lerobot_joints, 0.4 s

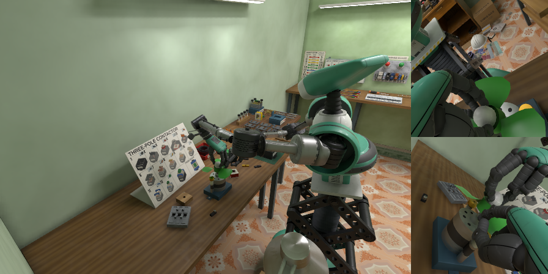R joints 46 30 -59 118 33 -48 18, 447 98 906, 24 34 -91, 51 75 42, 0, tips 33 78 94, 28 108 121, 5 40 64, -10 37 59, -22 37 54. L joints 106 27 -105 65 123 -115 -146, 496 181 970, 0 -2 -100, 100 -8 0, 23, tips 15 -28 125, 24 -65 126, 6 -67 126, -10 -42 56, -22 -42 51. Torso joints 242. Base. Camera 112 1028 1578, 42 -79 -44, -89 -45 -4
{"right_j1.pos": 45.8, "right_j2.pos": 30.0, "right_j3.pos": -59.5, "right_j4.pos": 117.6, "right_j5.pos": 33.5, "right_j6.pos": -47.6, "right_j7.pos": 17.7, "right_grip.pos": 0, "right_thumb_x.pos": 33.0, "right_thumb_y.pos": 78.4, "right_thumb_z.pos": 94.2, "right_index_x.pos": 28.3, "right_index_y.pos": 108.0, "right_index_z.pos": 121.5, "right_middle_x.pos": 5.4, "right_middle_y.pos": 39.9, "right_middle_z.pos": 63.8, "right_ring_x.pos": -9.9, "right_ring_y.pos": 37.3, "right_ring_z.pos": 59.0, "right_little_x.pos": -21.9, "right_little_y.pos": 37.3, "right_little_z.pos": 54.3, "left_j1.pos": 106.2, "left_j2.pos": 27.3, "left_j3.pos": -104.8, "left_j4.pos": 64.9, "left_j5.pos": 122.8, "left_j6.pos": -114.7, "left_j7.pos": -145.7, "left_grip.pos": 24, "left_thumb_x.pos": 15.1, "left_thumb_y.pos": -27.6, "left_thumb_z.pos": 124.8, "left_index_x.pos": 24.2, "left_index_y.pos": -65.4, "left_index_z.pos": 125.6, "left_middle_x.pos": 6.4, "left_middle_y.pos": -66.5, "left_middle_z.pos": 125.6, "left_ring_x.pos": -10.3, "left_ring_y.pos": -42.2, "left_ring_z.pos": 56.1, "left_little_x.pos": -21.9, "left_little_y.pos": -41.8, "left_little_z.pos": 50.6, "t1.pos": 242.3, "forward.pos": 0.0, "left.pos": 0.0, "turn_left.pos": 0.0}

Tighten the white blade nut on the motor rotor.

{"right_j1.pos": 45.7, "right_j2.pos": 30.1, "right_j3.pos": -59.5, "right_j4.pos": 117.7, "right_j5.pos": 33.5, "right_j6.pos": -47.5, "right_j7.pos": 17.7, "right_grip.pos": 0, "right_thumb_x.pos": 33.3, "right_thumb_y.pos": 79.2, "right_thumb_z.pos": 93.4, "right_index_x.pos": 28.4, "right_index_y.pos": 110.1, "right_index_z.pos": 121.5, "right_middle_x.pos": 5.5, "right_middle_y.pos": 39.9, "right_middle_z.pos": 63.7, "right_ring_x.pos": -9.5, "right_ring_y.pos": 37.7, "right_ring_z.pos": 58.9, "right_little_x.pos": -21.7, "right_little_y.pos": 37.3, "right_little_z.pos": 54.2, "left_j1.pos": 108.8, "left_j2.pos": 25.3, "left_j3.pos": -108.9, "left_j4.pos": 66.5, "left_j5.pos": 120.5, "left_j6.pos": -115.4, "left_j7.pos": -155.0, "left_grip.pos": 9, "left_thumb_x.pos": 16.8, "left_thumb_y.pos": -43.2, "left_thumb_z.pos": 120.8, "left_index_x.pos": 22.9, "left_index_y.pos": -58.0, "left_index_z.pos": 123.7, "left_middle_x.pos": 6.2, "left_middle_y.pos": -60.8, "left_middle_z.pos": 123.4, "left_ring_x.pos": -10.1, "left_ring_y.pos": -42.0, "left_ring_z.pos": 56.3, "left_little_x.pos": -21.4, "left_little_y.pos": -41.3, "left_little_z.pos": 51.3, "t1.pos": 242.5, "forward.pos": 0.0, "left.pos": 0.0, "turn_left.pos": 0.0}
